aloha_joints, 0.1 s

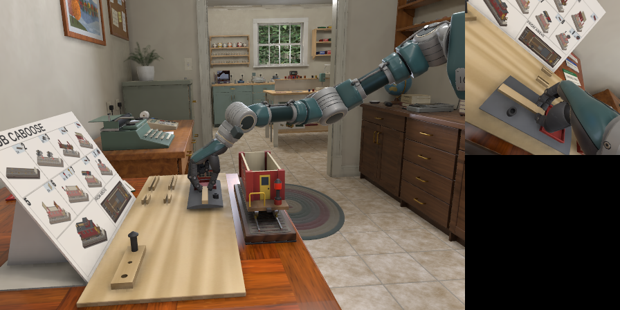R joints 52 30 -43 57 30 -57 32, 736 -289 41, 2 0 -100, 97 -23 2, 11, tips 15 34 124, 24 59 126, 7 60 125, -9 41 58, -21 40 53. Torso joints 672. Base. Camera 936 652 358, -28 -93 -23, -95 30 -3
[0.912, 0.521, -0.758, 0.997, 0.517, -1.000, 0.564, 0.11, 0.015, 0.034, 0.124, 0.024, 0.059, 0.126, 0.007, 0.060, 0.125, -0.009, 0.041, 0.058, -0.021, 0.040, 0.053, 0.672, 0.000, 0.000, 0.000]

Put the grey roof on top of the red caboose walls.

[0.923, 0.534, -0.753, 1.033, 0.524, -1.038, 0.564, 0.00, 0.017, 0.052, 0.117, 0.022, 0.047, 0.121, 0.006, 0.051, 0.121, -0.010, 0.041, 0.057, -0.021, 0.041, 0.052, 0.672, 0.000, 0.000, 0.000]
